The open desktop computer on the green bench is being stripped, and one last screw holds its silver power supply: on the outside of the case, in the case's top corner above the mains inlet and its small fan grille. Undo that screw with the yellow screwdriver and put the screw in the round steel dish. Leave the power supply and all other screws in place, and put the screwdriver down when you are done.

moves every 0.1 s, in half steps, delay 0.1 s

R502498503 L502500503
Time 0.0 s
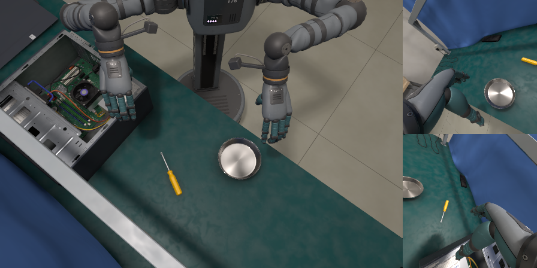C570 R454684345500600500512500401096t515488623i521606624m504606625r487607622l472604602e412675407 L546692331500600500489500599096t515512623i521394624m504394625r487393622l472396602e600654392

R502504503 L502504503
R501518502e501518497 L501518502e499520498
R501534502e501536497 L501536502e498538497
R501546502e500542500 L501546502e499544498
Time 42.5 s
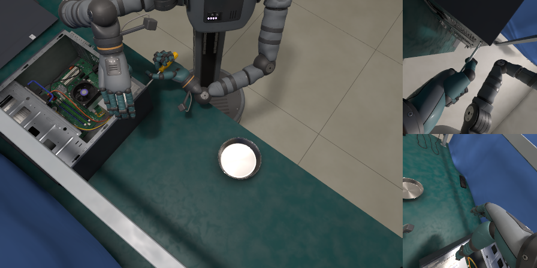C570 R454681345500600500512500401096t515488623i521606624m504606625r487607622l472604602e412672406 L469706401475412541585460465000t566411558i520458564m505456568r493467565l487470560e563732405

L501500494503500505500
hold
hold
L504500502
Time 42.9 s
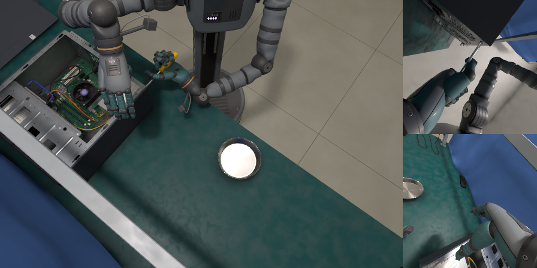C570 R454681345500600500512500401096t515488623i521606624m504606625r487607622l472604602e412672406 L470706401478410538586464464000t566411558i520458564m505456568r493467565l487470560e561733406

L507502507496500498500e510496494
L499508517479502473500e536474464
L486514523457502446500e555442429
L481520523447500434500e549408408
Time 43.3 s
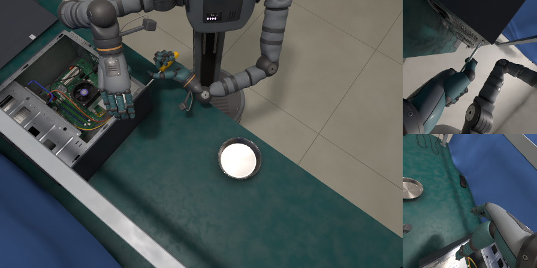C570 R454681345500600500512500401096t515488623i521606624m504606625r487607622l472604602e412672406 L469708404466419548579448469000t566411558i520458564m505456568r493467564l487470560e565731403

L481526519444500431500e530378404
L486530516445500433500e506364414
L490530511447500434500e481366434
L495532508446500432500e457366454
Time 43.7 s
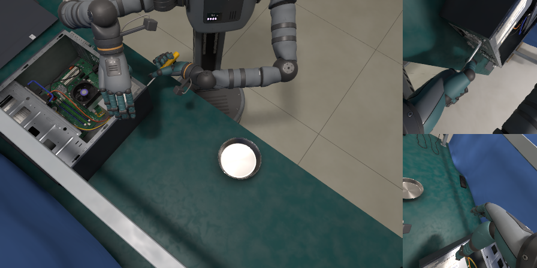C570 R454681345500600500512500401096t515488623i521606624m504606625r487607622l472604602e412672406 L464716408437471572541409500000t566411558i520458564m505456568r493467565l487470560e572707383

L499534506445500430500e434378473
L504536500444498429500e419402491
L507536493446498432500e412434505
L505522492463498455500e434474508
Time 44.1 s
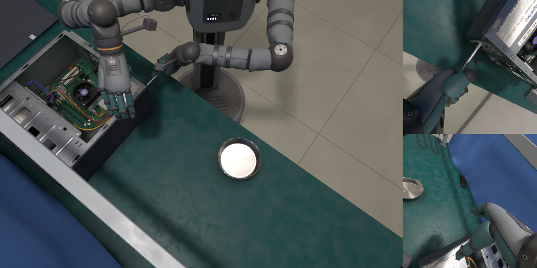C570 R454681345500600500512500401096t515488623i521606624m504606625r487607622l472604602e412672406 L464727408439537570490409540000t566411558i520458564m505456568r493467564l487470560e559681377

L501506497485498483500e471504506
L502500499
L501498497e498520501
L497498495
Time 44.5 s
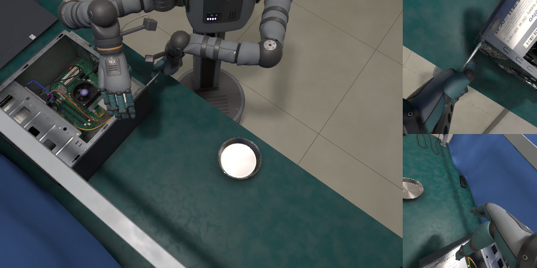C570 R454681345500600500512500401096t515488623i521606624m504606625r487607622l472604602e412672406 L464730407445553565478416549000t566411558i520458564m505456568r493467565l487470560e551678378

L495498496501500502500
L492486498519500523500
L488472500541502552500
L493464500554504568500e578610513
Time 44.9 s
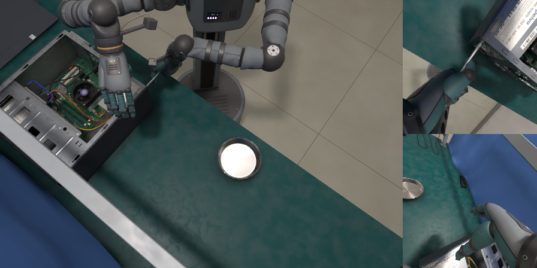C570 R454681345500600500512500401096t515488623i521606624m504606625r487607622l472604602e412672406 L463727407438538569489409540000t566411558i520458564m505456568r493467565l487470560e554683378

L497460495556502571500e564626536
L502462492556502571500
L506464487556502571500
L513468483556502571500
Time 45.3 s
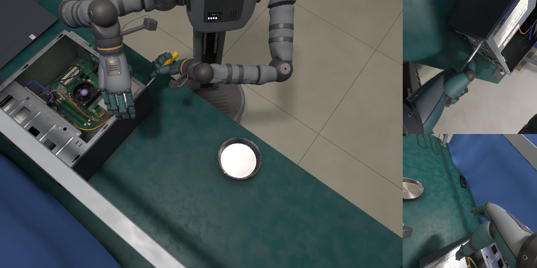C570 R454681345500600500512500401096t515488623i521606624m504606625r487607622l472604602e412672407 L463716407435473571539408501000t566411558i520458564m505456568r493467565l487470560e569710385

L518470480557502573500
L521474477557504573500e451572580
L526480477556502571500e449540555
L522488486538500550500e467518527
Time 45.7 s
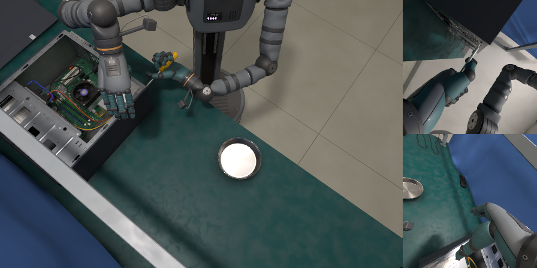C570 R454681345500600500512500401096t515488623i521606624m504606625r487607622l472604602e412672406 L468708403466420549579447469000t567411558i520458564m505456568r493467565l487470560e564732404

L514496501e496502505
L501506513486500481500e533478466
L488512522460500447500e556444428
L481520523447500434500e553412406
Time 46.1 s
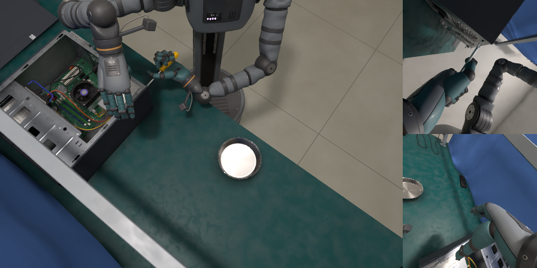C570 R454681345500600500512500401096t515488623i521606624m504606625r487607622l472604602e412672406 L469708403467418548580449469000t566411558i520458564m505456568r493467564l487470560e564732405

L482524520445500430500
L486528516446500432500e509370412
L488530512447500434500e482374433
L493532507446500432500e459364448
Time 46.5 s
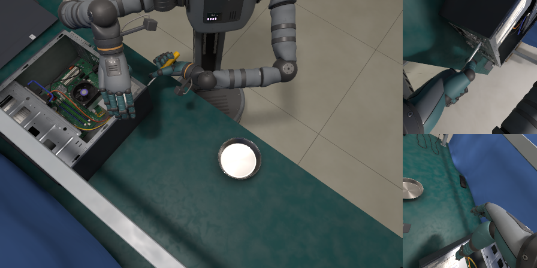C570 R454681345500600500512500401096t515488623i521606624m504606625r487607622l472604602e412672406 L464716408437470572542409499000t566411558i520458564m505456568r493467564l487470560e572709385

L498536504445500430500e439368465
L504538500444500429500e423396486
L507534496445498430500e411426504
L506522494461496451500e433456509
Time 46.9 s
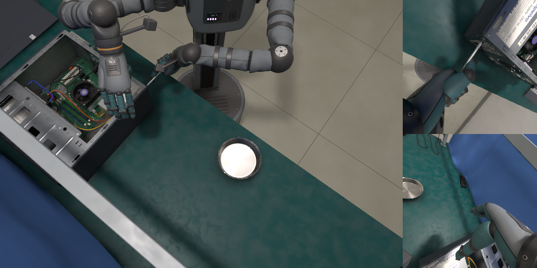C570 R454681345500600500512500401096t515488623i521606624m504606625r487607622l472604602e412672406 L464727408439535571491408539000t566411558i520458564m505456568r493467564l487470560e560682377

L502508496e466484507
L501500497498500497500
L498498497
L496498498
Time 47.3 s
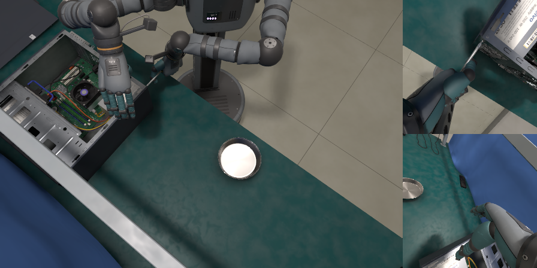C570 R454681345500600500512500401096t515488623i521606624m504606625r487607622l472604602e412672406 L464730407445553565478416549000t566411558i520458564m505456568r493467565l487470560e551676378

L495498496
L492488495516500523500
L488472500540502550500
L493464500553504566500
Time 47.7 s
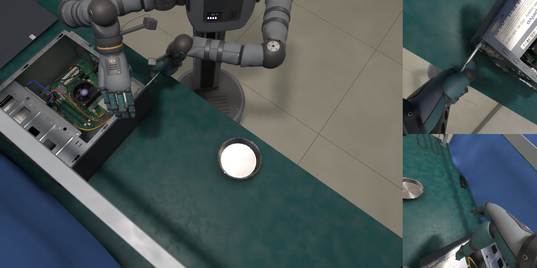C570 R454681345500600500512500401096t515488623i521606624m504606625r487607622l472604602e412672406 L463727407439539569488410541000t566411558i520458564m505456568r493467565l487470560e554679378

L497462495556502571500
L502462492556502571500
L506464487556502571500
L513466483556502571500
